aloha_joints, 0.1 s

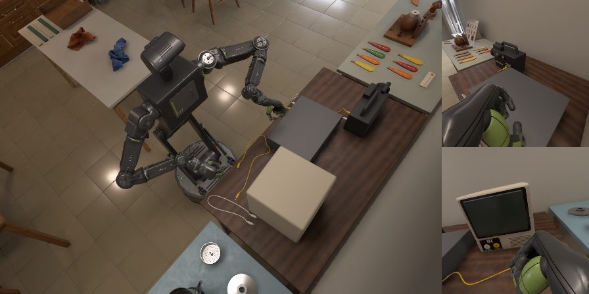R joints 10 52 -48 134 -6 -43 109, 393 -83 151, 27 72 -64, 96 -24 13, 0, tips 21 44 80, 17 48 124, 6 44 75, -10 41 66, -22 39 60. L joints 59 70 -75 135 24 -89 142, 453 297 210, 51 -25 -82, -43 -90 1, 11, tips 18 -28 107, 18 -66 108, 7 -44 74, -10 -40 66, -21 -39 59. Torso joints 467. Base. Camera 942 -419 1501, -42 27 -87, 73 67 -14
[1.027, 1.220, -1.309, 2.358, 0.413, -1.559, 2.486, 0.12, 0.018, -0.028, 0.107, 0.018, -0.066, 0.108, 0.007, -0.044, 0.074, -0.010, -0.040, 0.066, -0.021, -0.039, 0.059, 0.168, 0.912, -0.846, 2.332, -0.097, -0.759, 1.905, 0.00, 0.021, 0.044, 0.080, 0.017, 0.048, 0.124, 0.006, 0.044, 0.075, -0.010, 0.041, 0.066, -0.022, 0.039, 0.060, 0.467, 0.000, 0.000, 0.000]

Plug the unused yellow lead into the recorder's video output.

[1.026, 1.222, -1.309, 2.355, 0.413, -1.555, 2.485, 0.12, 0.018, -0.028, 0.107, 0.018, -0.066, 0.108, 0.007, -0.044, 0.074, -0.010, -0.041, 0.065, -0.021, -0.039, 0.059, 0.171, 0.909, -0.848, 2.331, -0.095, -0.762, 1.903, 0.00, 0.021, 0.044, 0.080, 0.017, 0.048, 0.124, 0.006, 0.044, 0.075, -0.010, 0.041, 0.066, -0.022, 0.038, 0.061, 0.467, -0.013, -0.055, 0.000]
